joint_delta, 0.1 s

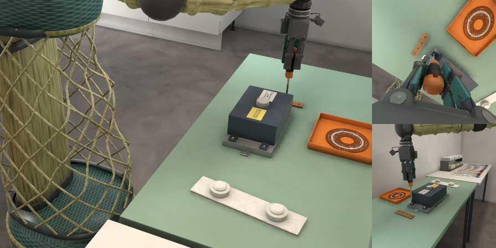R joints 85 14 85 77 -93 -83 -139, 830 93 1016, 0 0 -100, 37 -93 0, 30. Torso joints 805. Camera 1088 -1362 1701, -32 78 -54, 92 40 3

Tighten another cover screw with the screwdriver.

R498500497500499504501491
